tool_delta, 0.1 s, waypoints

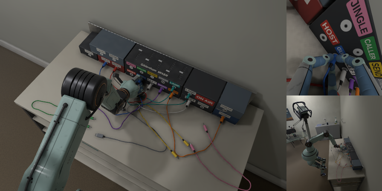R -4 1018 698, 44 45 78, 87 -45 -23, 9, tips 0 -10 144, 6 9 144, -16 1 146. Base. Camera 1046, 1 86 52, 100 -2 0

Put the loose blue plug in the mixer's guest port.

R500500501500500500526t500528480i468476466m541484465 B500500500
